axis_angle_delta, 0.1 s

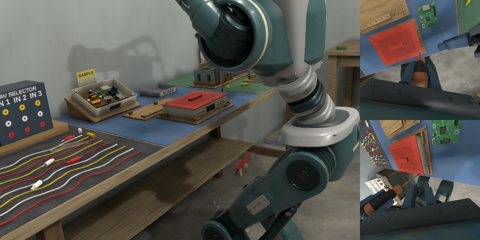R 318 -201 147, -17 66 -73, 0 -74 -67, 21. L 299 -114 209, 0 0 -100, -52 -85 0, 29. Base. Camera -394 969 376, 61 -73 -31, -78 -62 -8

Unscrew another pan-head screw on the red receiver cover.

right position: 0.0 0.0 0.0
left position: 0.0 -0.1 0.0; rotation: -0.02 0.00 -1.00 29.5; gripper: 0.0
